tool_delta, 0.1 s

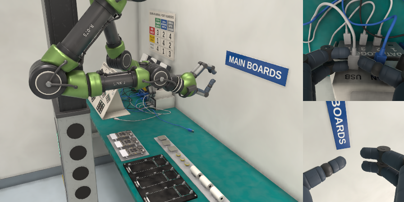R 234 294 971, 91 -20 35, -18 -98 -7, 21, tips 0 -20 129, 12 18 131, -12 19 131. L -6 666 1725, 9 100 3, -34 0 94, 10, tips 0 14 127, 12 -13 130, -12 -13 130. Base. Camera 1557, 0 38 93, 100 0 0

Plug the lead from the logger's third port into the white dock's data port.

R500499501500500500501t500499500i500500500m500500500 L489503499500499500490t500489494i500510495m500510495 B500500500
